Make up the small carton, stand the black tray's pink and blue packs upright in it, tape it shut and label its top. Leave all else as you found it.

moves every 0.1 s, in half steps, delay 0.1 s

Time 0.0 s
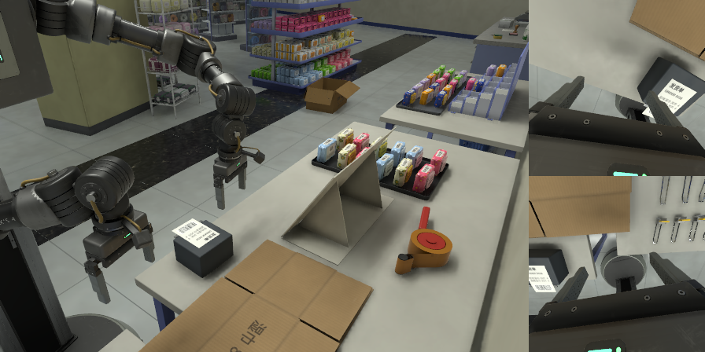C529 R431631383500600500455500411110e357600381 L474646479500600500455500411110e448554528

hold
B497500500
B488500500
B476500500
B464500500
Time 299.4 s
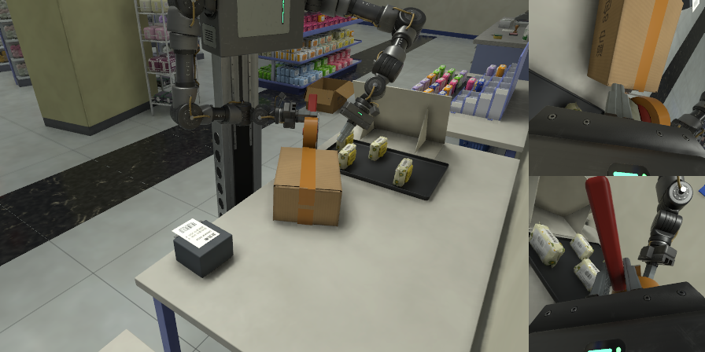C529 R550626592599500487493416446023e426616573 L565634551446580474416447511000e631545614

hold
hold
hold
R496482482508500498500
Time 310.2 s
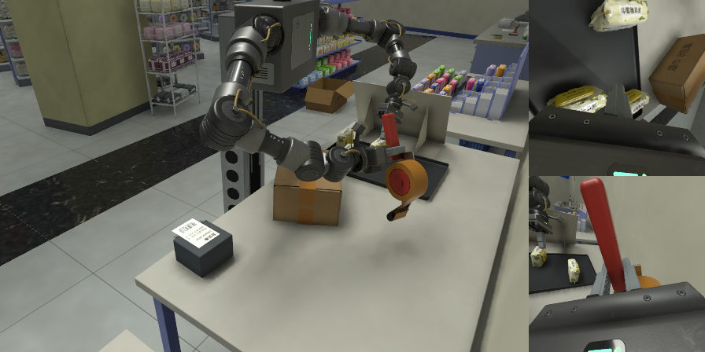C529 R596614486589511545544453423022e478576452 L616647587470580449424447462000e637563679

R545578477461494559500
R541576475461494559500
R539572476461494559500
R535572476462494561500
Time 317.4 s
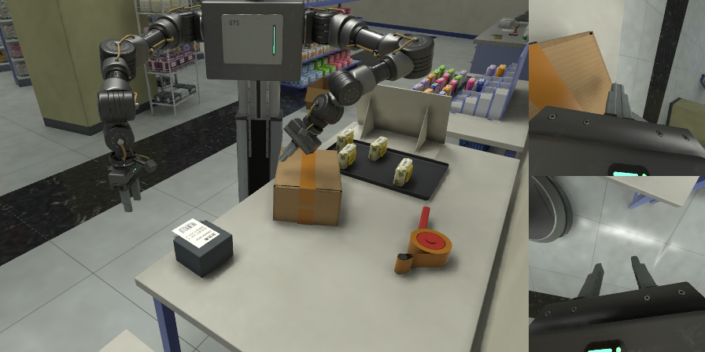C529 R401648474500600500488500401050e390558529 L510632513442580511439447559000e606555525

R503500498 L502500499 B499500493
L503500501
hold
R500500500
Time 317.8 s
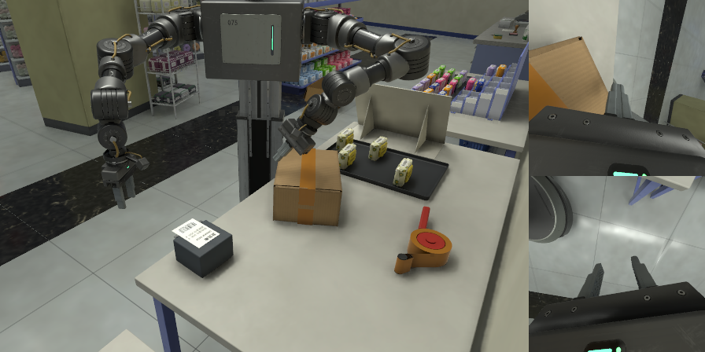C529 R397648477500600500485500401050e388558533 L507632513442580513440447560000e604555522

hold
hold
hold
hold
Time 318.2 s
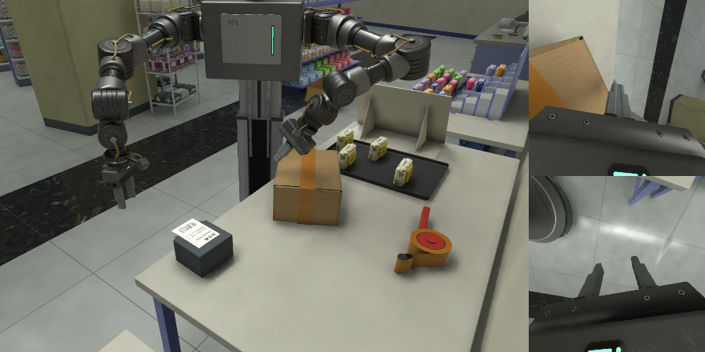C529 R397649477500600500485500401050e388558532 L507632513442580513440447560000e604555522

R519502507496480493540 L522490501484518512540
R535504516493458488540 L540482501466536525540
R544504522489446486540 L553478503456544532540
R548500525489446486538 L551476504455546530540
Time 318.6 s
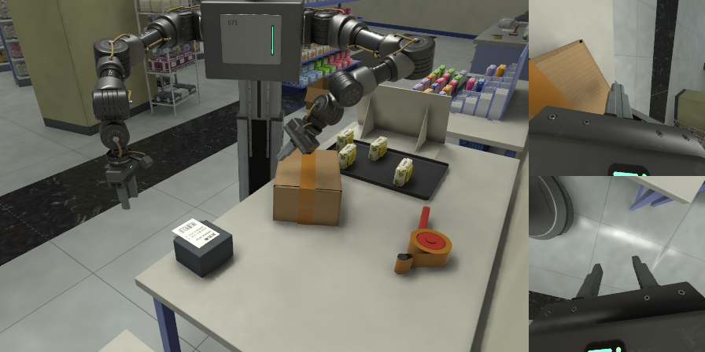C529 R400649478504600498498498400061e384558534 L511631513437577511452450572005e610555526

R548502525488446484500 L553476503454546528540
R546504521488446484500 L549478500453546527540
R544506522486446485500 L550478502451544528540
R547504523486448485500 L550478502451544528537
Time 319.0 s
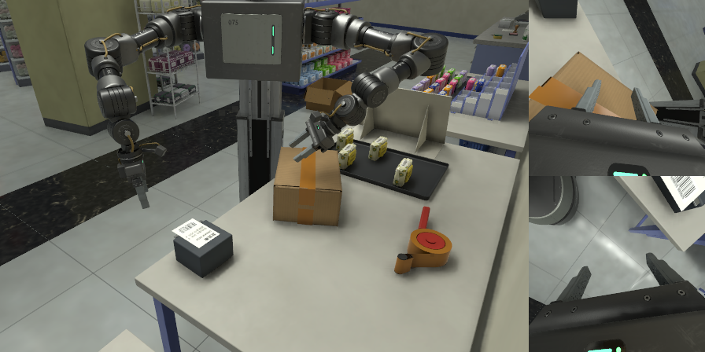C529 R410650483516599494535488407099e376559539 L522626513426567510487471595062e623555538

R551504525484448486500 L554478504450544526500e536486544
R551504525484448486500 L554478504448544522500
R551506525483446487500 L551478504447544521500
R551504525481448488500 L550480505447542521500
